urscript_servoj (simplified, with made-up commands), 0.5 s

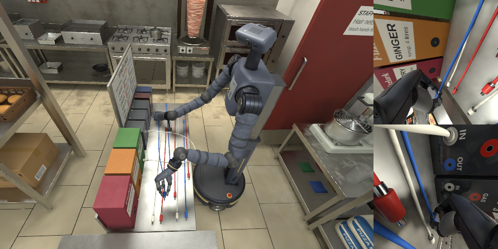R joints 29 0 -45 62 -38 -72 26, 611 -137 14, 13 -72 -68, 98 18 1, 1, tips 15 36 124, 17 60 125, 7 45 63, -10 42 56, -22 41 51. L joints 2 18 16 105 -16 -73 -28, 455 537 119, -18 72 -67, -98 -9 17, 4, tips 15 -33 124, 16 -58 126, 6 -45 62, -10 -43 55, -22 -42 51. Torso joints 833. Base. Camera 366 924 1002, 1 -72 -70, -100 -7 6
right: servoj([0.4997, -0.0014, -0.7774, 1.0781, -0.6640, -1.2500, 0.4472])
right: rq_move(251)
right: set_thumb([0.015, 0.036, 0.124])
right: set_index([0.017, 0.060, 0.125])
right: set_middle([0.007, 0.045, 0.063])
right: set_ring([-0.010, 0.042, 0.056])
right: set_little([-0.022, 0.041, 0.051])
left: servoj([0.0340, 0.3196, 0.2880, 1.8320, -0.2728, -1.2767, -0.4813])
left: rq_move(245)
left: set_thumb([0.015, -0.033, 0.124])
left: set_index([0.016, -0.058, 0.126])
left: set_middle([0.006, -0.045, 0.062])
left: set_ring([-0.010, -0.043, 0.055])
left: set_little([-0.022, -0.042, 0.051])
set_torso([0.833])
set_base([0.000, 0.000, 0.0000])

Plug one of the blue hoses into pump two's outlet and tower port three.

right: servoj([0.4478, 0.0564, -0.7399, 1.3833, -0.6252, -1.4360, 0.2833])
right: rq_move(255)
right: set_thumb([0.020, 0.065, 0.111])
right: set_index([0.022, 0.031, 0.112])
right: set_middle([0.007, 0.045, 0.062])
right: set_ring([-0.010, 0.044, 0.055])
right: set_little([-0.021, 0.041, 0.052])
left: servoj([-0.0465, 0.2954, 0.3350, 1.9156, -0.2645, -1.1828, -0.4300])
left: rq_move(255)
left: set_thumb([0.016, -0.046, 0.120])
left: set_index([0.018, -0.044, 0.121])
left: set_ring([-0.010, -0.043, 0.056])
set_base([0.000, 0.000, -0.0002])
